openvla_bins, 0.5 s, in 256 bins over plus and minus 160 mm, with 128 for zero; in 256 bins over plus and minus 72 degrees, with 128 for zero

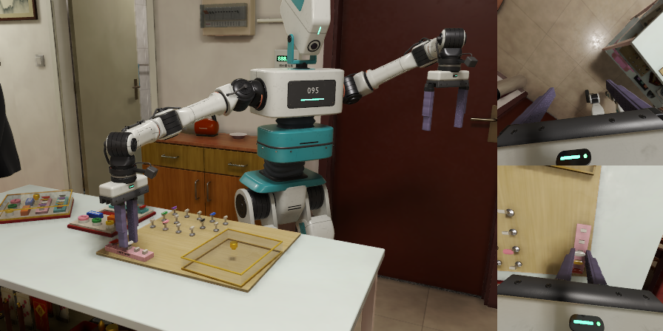R -318 197 1193, 0 97 25, -49 22 -84, 26. L 604 -126 1401, 0 97 25, -90 11 -43, 128. Base. Camera 538, 0 -97 -25

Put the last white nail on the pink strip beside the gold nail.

128 136 130 128 128 128 49 128 128 128 128 128 128 255 128 128 128
